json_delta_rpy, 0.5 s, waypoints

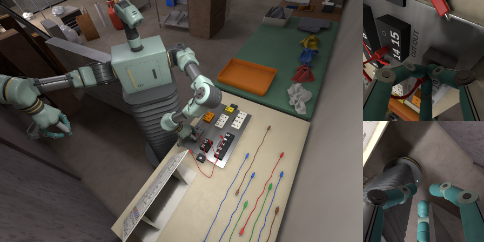R 364 -372 428, 0 1 -100, -65 -76 0, 23, tips 0 -20 147, 17 9 146, -17 9 146. L 348 179 64, 7 55 -83, -6 -83 -55, 8, tips 0 14 147, 9 1 140, -13 -2 143. Base. Camera 857 47 947, -59 8 -80, 27 96 -10

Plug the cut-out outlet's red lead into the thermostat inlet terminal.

{"right": {"position": {"x": 0.2, "y": 0.2, "z": 0.0}, "thumb": {"thumb_x": 0.0, "thumb_y": -0.1, "thumb_z": 0.0}, "index": {"index_x": 0.2, "index_y": 0.2, "index_z": 0.1}, "middle": {"middle_x": -0.3, "middle_y": 0.2, "middle_z": 0.1}}, "left": {"position": {"x": -0.1, "y": 2.2, "z": -8.4}, "rotation": {"roll": -0.1, "pitch": 0.1, "yaw": -0.1}, "grip": 0.00, "thumb": {"thumb_x": 0.0, "thumb_y": -0.2, "thumb_z": -0.2}, "index": {"index_x": -16.7, "index_y": 2.7, "index_z": -10.2}, "middle": {"middle_x": 15.8, "middle_y": 3.9, "middle_z": -8.1}}}
